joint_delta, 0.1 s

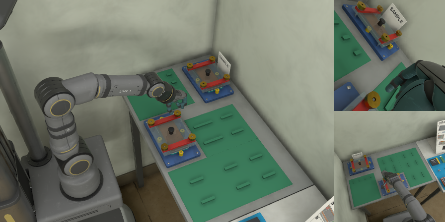R joints -10 -8 1 124 3 28 -4, 446 94 887, -1 0 -100, 97 23 -1, 23, tips 13 15 104, 13 64 105, 5 37 62. Torso joints 396. Base. Camera 89 -765 1923, 23 62 -75, 94 -35 0

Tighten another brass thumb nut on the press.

R449549403480759527083501t500499500i500500500m500500500 B500500500
